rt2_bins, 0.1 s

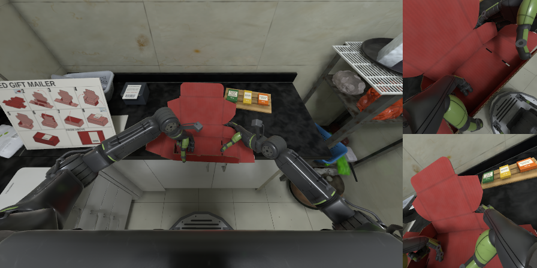R 464 -88 858, 5 87 -49, 95 -19 -24, 96, tips 15 -36 107, 20 130 107, 4 131 108, -11 134 101, -31 126 81. L 401 58 823, -49 -6 -87, -85 28 46, 62, tips 15 -3 124, 23 -80 125, 6 -79 124, -10 -41 64, -21 -39 58. Base. Head 0 55. Camera 92 -3 1414, 57 0 -82, 0 -100 0

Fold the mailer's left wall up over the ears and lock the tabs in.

0 123 129 127 127 122 127 0 128 128 128 128 128 128 128 128 128 128 127 129 128 128 128 128 129 128 128 128 128 69 128 128 128 128 128 128 128 128 128 128 128 128 128 128 128 128 128 128 128 128
